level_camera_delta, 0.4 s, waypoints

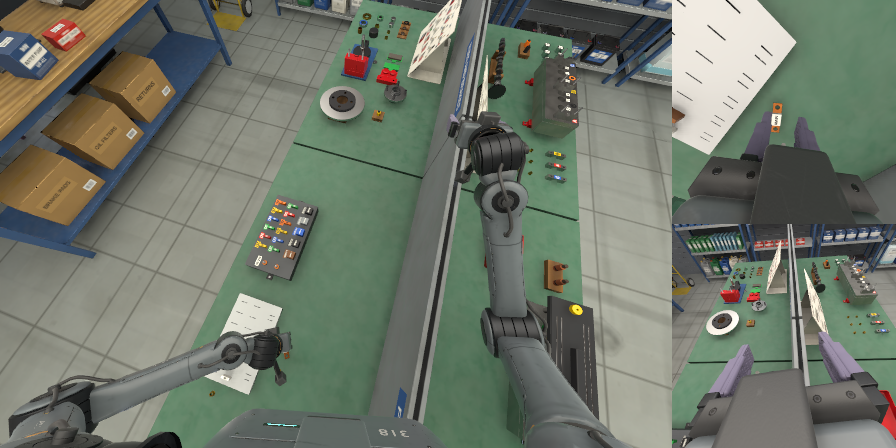R 343 462 450, 23 49 84, 97 -9 -22, 94. L -183 888 -75, 1 100 4, 98 -2 20, 35. Base. Camera 973, 0 93 36, 100 0 0

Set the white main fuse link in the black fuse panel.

R500500500 L501535468496496501500 B500500500
